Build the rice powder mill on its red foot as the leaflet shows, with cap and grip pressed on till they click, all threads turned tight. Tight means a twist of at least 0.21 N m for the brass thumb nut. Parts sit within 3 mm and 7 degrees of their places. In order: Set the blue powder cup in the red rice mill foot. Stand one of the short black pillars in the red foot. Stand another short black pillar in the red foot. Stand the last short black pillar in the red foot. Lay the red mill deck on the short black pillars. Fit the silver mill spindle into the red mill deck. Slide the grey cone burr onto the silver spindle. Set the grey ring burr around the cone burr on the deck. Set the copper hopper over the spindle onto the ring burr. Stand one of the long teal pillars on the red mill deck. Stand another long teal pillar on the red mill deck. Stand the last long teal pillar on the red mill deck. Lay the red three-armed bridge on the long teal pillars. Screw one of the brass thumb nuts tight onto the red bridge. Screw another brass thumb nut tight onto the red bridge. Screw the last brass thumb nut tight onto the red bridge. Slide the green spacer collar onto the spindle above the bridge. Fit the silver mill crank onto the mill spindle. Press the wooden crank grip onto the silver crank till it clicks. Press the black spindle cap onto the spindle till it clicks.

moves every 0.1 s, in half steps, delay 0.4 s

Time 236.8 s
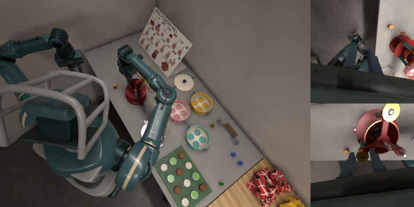C564 R474709394500600500583500445034e522658337 L411679378499600501595500531025e341650371

R500500500500492500500
R500500500500526500500
R500500502500564500500
R500500502500592500500
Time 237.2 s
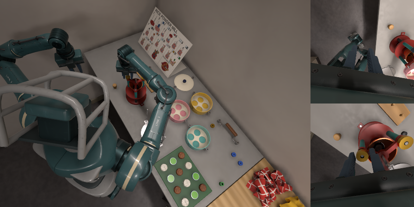C564 R474709394500600500600500505034e522658337 L411679378499600501595500531025e341650371

R500500500500604500500
R500500500500606500500
R500500500500606502500
R500500502500606502500
